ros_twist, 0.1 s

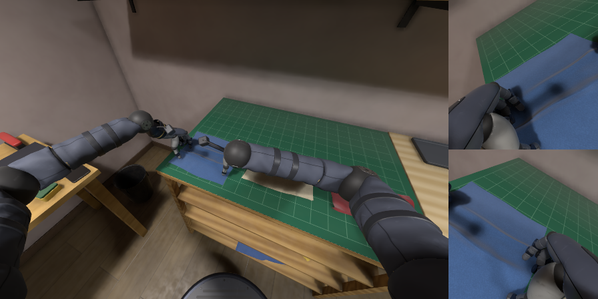R 527 -10 817, 5 22 -97, 95 -33 -3, 37, tips 15 11 125, 15 83 126, 6 44 74, -10 40 66, -21 39 60. L 610 171 816, -13 -17 -98, -87 49 3, 37, tips 15 -11 124, 15 -83 125, 6 -44 75, -10 -40 66, -21 -39 60. Base. Head 0 45. Camera 131 0 1305, 71 0 -71, 0 -100 0

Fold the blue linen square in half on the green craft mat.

right_twist: {linear: {x: 0.000, y: 0.000, z: -0.013}, angular: {x: 0.00, y: 0.00, z: 0.00}}
right_gripper: {position: 0.037}
right_thumb: {thumb_x: 0.000, thumb_y: 0.000, thumb_z: 0.000}
right_index: {index_x: 0.000, index_y: 0.000, index_z: 0.000}
right_middle: {middle_x: 0.000, middle_y: 0.000, middle_z: 0.000}
right_ring: {ring_x: 0.000, ring_y: 0.000, ring_z: 0.000}
right_little: {little_x: 0.000, little_y: 0.000, little_z: 0.000}
left_twist: {linear: {x: 0.002, y: -0.001, z: -0.020}, angular: {x: 0.00, y: 0.00, z: 0.00}}
left_gripper: {position: 0.037}
left_thumb: {thumb_x: 0.000, thumb_y: 0.000, thumb_z: 0.000}
left_index: {index_x: 0.000, index_y: 0.000, index_z: 0.000}
left_middle: {middle_x: 0.000, middle_y: 0.000, middle_z: 0.000}
left_ring: {ring_x: 0.000, ring_y: 0.000, ring_z: 0.000}
left_little: {little_x: 0.000, little_y: 0.000, little_z: 0.000}
cmd_vel: {linear: {x: 0.000, y: 0.000}, angular: {z: 0.00}}
head: {pan: 0.00, tilt: 0.00}
